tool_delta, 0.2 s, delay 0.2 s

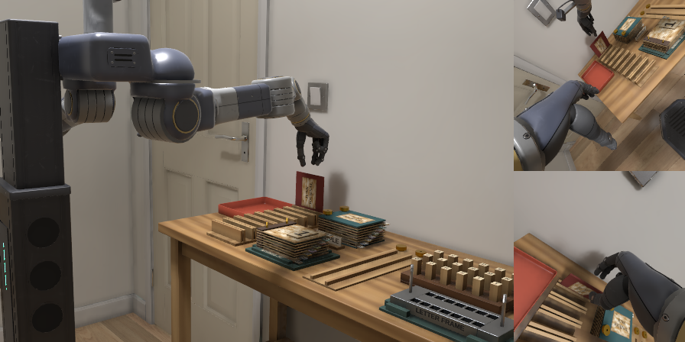R 162 264 1660, 0 100 0, 77 0 63, 35, tips 15 22 124, 24 72 126, 6 72 125, -10 40 66, -22 39 59. L -266 184 1586, -10 99 -7, -92 -12 -37, 96, tips 15 12 123, 21 -106 124, 4 -106 125, -13 -107 122, -28 -104 102. Base. Camera 443, 0 18 98, 100 -2 0

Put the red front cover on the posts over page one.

R499500517500500500483t500510500i500493500m500492500r500500500l500500499 L500500500500500500500 B500500500
